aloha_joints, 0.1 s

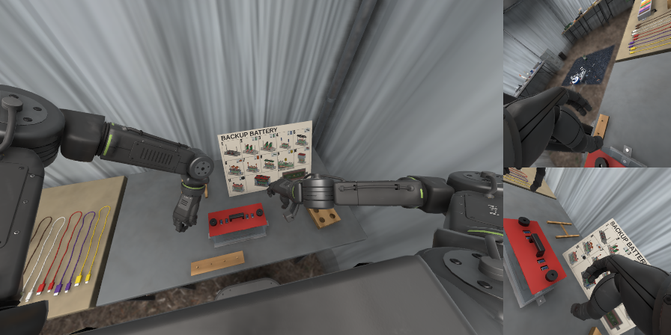R joints 50 64 -85 138 23 -61 60, 375 -153 217, 0 0 -100, 91 42 0, 45, tips 13 10 104, 20 68 105, 6 68 105, -8 34 56, -18 33 50. L joints 102 16 -136 103 119 -76 -149, 368 138 216, 1 0 -100, 80 -60 1, 45, tips 13 -11 104, 20 -68 105, 5 -68 105, -8 -33 56, -18 -33 50. Torso joints 871. Base. Camera 127 -15 753, 59 -12 -80, -19 -98 0
[1.785, 0.278, -2.373, 1.789, 2.078, -1.329, -2.603, 0.55, 0.013, -0.011, 0.104, 0.020, -0.068, 0.105, 0.005, -0.068, 0.105, -0.008, -0.033, 0.056, -0.018, -0.033, 0.050, 0.867, 1.126, -1.476, 2.407, 0.405, -1.059, 1.055, 0.55, 0.013, 0.010, 0.104, 0.020, 0.068, 0.105, 0.006, 0.068, 0.105, -0.008, 0.034, 0.056, -0.018, 0.033, 0.050, 0.871, 0.000, 0.000, 0.000]

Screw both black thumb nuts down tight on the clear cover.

done
